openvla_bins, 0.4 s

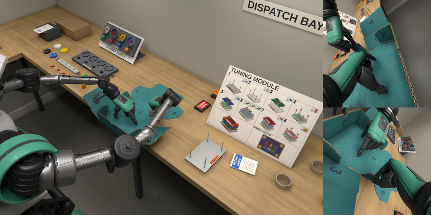R -16 37 1360, 12 63 77, -68 -51 53, 0, tips 15 40 126, 16 54 126, 6 43 74, -10 40 66, -22 39 59. L -173 62 1393, 1 73 68, -91 -27 30, 69, tips 15 11 123, 15 -103 124, 6 -43 74, -10 -41 66, -22 -39 60. Base. Camera 1886, 0 -73 -68

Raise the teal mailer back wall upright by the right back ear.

121 129 120 159 146 108 1 130 145 119 132 112 119 128 128 123 128 128 125 129 129 125 128 128 128 128 128 128 142 128 128 128 128 128 128 128 128 128 128 128 128 128 128 128 128 128 128
